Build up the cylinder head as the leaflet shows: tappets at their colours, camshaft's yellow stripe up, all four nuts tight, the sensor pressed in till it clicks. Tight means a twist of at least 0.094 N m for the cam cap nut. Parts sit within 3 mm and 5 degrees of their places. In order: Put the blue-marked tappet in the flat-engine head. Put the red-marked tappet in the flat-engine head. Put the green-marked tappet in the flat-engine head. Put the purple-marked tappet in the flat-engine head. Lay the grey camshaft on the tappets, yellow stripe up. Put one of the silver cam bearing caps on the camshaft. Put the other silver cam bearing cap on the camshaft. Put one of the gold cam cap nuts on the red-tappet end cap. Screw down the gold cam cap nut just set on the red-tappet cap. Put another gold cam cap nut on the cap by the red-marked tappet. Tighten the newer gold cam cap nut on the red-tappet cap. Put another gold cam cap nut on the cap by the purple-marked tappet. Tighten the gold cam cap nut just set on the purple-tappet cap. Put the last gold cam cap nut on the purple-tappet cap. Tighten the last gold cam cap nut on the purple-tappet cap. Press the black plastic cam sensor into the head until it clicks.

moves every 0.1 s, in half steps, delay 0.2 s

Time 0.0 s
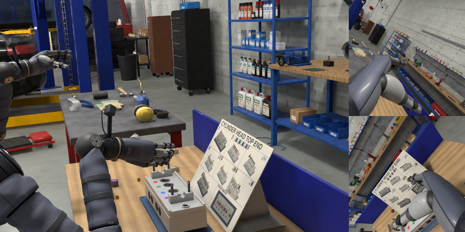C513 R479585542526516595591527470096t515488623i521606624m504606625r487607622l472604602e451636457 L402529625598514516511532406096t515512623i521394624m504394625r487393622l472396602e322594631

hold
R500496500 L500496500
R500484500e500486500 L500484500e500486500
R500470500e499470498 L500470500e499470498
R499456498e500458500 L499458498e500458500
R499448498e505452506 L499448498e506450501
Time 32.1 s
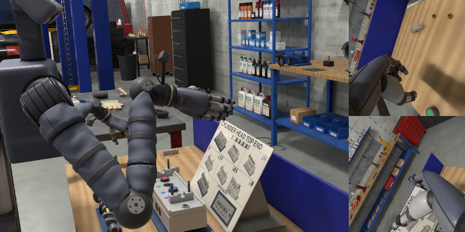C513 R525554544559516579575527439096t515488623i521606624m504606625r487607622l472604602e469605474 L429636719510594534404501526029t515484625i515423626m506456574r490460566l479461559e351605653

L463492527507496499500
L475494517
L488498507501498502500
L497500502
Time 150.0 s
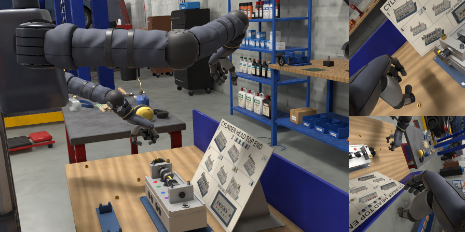C513 R540550587532592523435504576044t515517624i521576626m504576625r488577622l473578610e501515495 L464621646500600499402500478013t517473607i517433608m506457574r490460566l479461560e371552677

L486516518502462499500
L486518521503462500500
L486520521501460502500
L485524522500460500500
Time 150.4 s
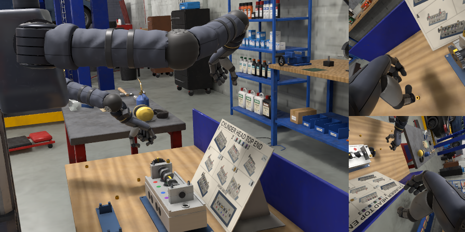C513 R540550587532592523435504576044t515517624i521576626m504576625r488577622l473578610e501515495 L462624650500600500412500452013t517473607i517433608m506457574r490460566l479461560e369557673

L485528522500462500500e498522481
L483534524500462500500
L483542526501462502500
L481554525501462502500
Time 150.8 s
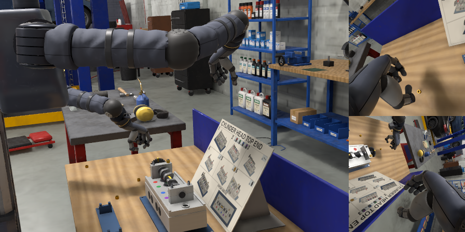C513 R540550586532592523435504576044t515517624i521576626m504576625r488577622l473578610e501515495 L458631656500600499433500426013t517473607i517433608m506457574r490460566l479461560e368563668

L484566525500464500500
L486580521502470499500
L488576514502478499500
L495560507500486500500
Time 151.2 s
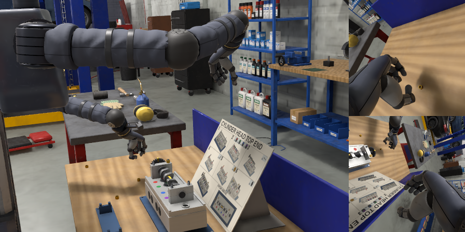C513 R540550586532592523435504576044t515517624i521576626m504576625r488577622l473578610e501515495 L454645661500600499454500411013t517473607i517433608m506457574r490460566l479461560e368571660

L498534504e511512489
L500512500e507502499
hold
hold
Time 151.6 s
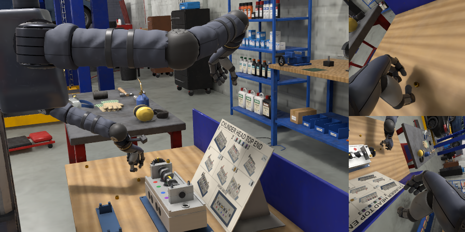C513 R540550586532592523435504576044t515517624i521576626m504576625r488577622l473578610e501515495 L454653662500600499460499408013t517473607i517433608m506457574r490460566l479461560e370574657

L499512498
L499526498
L500538497
L502542499
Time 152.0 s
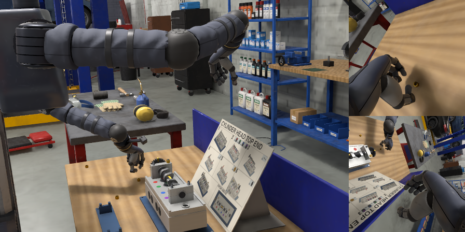C513 R540550586532592523435504576044t515517624i521576626m504576625r488577622l473578610e501515495 L453655662500600499460499408013t517473607i517433608m506457574r490460566l479461560e371575656

L500536500
L500526500t500496500i500504500
L500516500t500495500i500505500
L500508500
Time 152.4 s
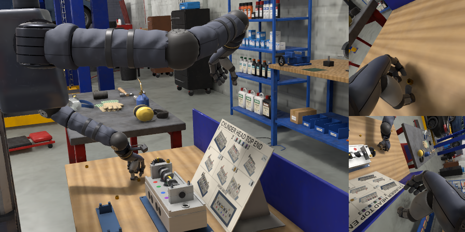C513 R540550586532592523435504576044t515517624i521576626m504576625r488577622l473578610e501515495 L454663662500600499460499408013t517473607i517433608m506457574r490460566l479461560e373577652

L500504500i500505500
Lt500498500i500505500
Li500505500
Lt500498500i500505500
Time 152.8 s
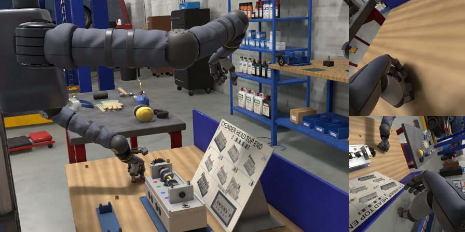C513 R540550586532592523435504576044t515517624i521576626m504576625r488577622l473578610e501515495 L454665662500600499460499408004t517468607i518440608m506457574r490460566l479461560e373578652

Lt500501499i500501499
Lt501498498i501503498m500500499r500500499l500500499
L499498498t501495496i501505496m500500497r500500497l501500497
L499490498t501493497i501506497
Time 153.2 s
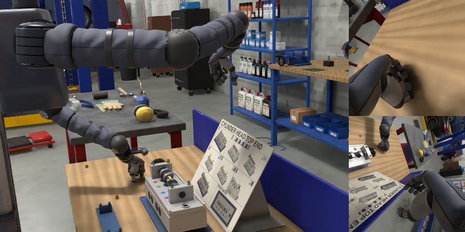C513 R540550586532592523435504576044t515517624i521576626m504576625r488577622l473578610e501515495 L454665662500600499460500408003t517468607i518442608m506457574r490460566l479461560e373578652

L500480500i501507497m500500497r500500497l501499497
L500470500t500494498m500500497r500500497l501499497
L500460500500502500500m500500497r500500497e492484522
L503440495500506500500m500500497r500500497l500500498e489476529
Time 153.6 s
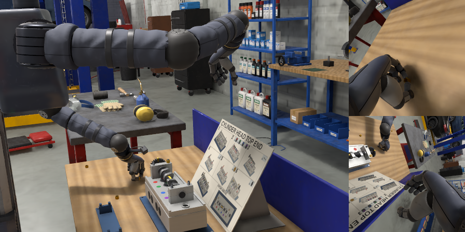C513 R540550586532592523435504576044t515517624i521576626m504576625r488577622l473578610e501515495 L454662661500600499460500408002t518466606i518442608m506457571r490460563l479461556e372577653

L506422488500508500500m500500497r500500497l500500498e488474530
L509410475500510500500e489476529
L513406465500510500500m500500497r500499497l500499498e499480524
L519408452501512502500
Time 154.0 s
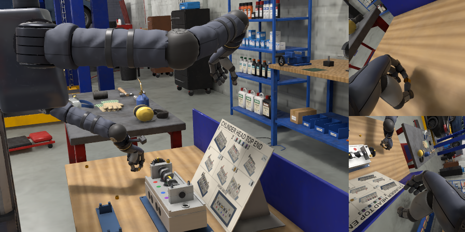C513 R540550587532592523435504576044t515517624i521576626m504576625r488577622l473578610e501515495 L454648660500600500456500410001t518466606i518443608m506457567r490460559l479460553e369572659

L523414441501514502500
L527424431498516501500m500499498r499499499l500499499
L529436421498514501500
L533448413500514500500
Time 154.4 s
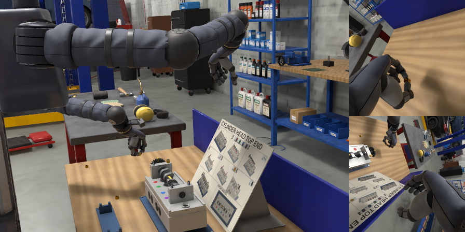C513 R540550587532592523435504576044t515517624i521576626m504576625r488577622l473578610e501515495 L459627647500600500446500416002t518466606i518443608m506456564r490459557l479459552e372571660

L535458409500514500500m500499499r500498499e557532466
L537470405500514500500e562532459
L539484404500512500500e562532449
L535500409498510501500
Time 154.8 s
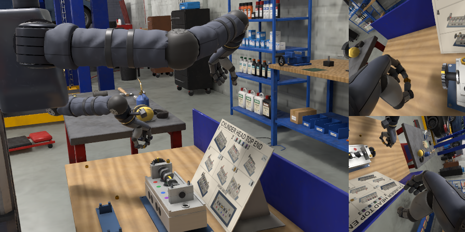C513 R540550586532592523435504576044t515517624i521576626m504576625r488577622l473578610e501515495 L466618630500600500439500421002t518466606i518443608m506455563r490458556l478458551e384578653

L531514420500510500500
L521526443499508498500
L511530466
L503522485500502500500
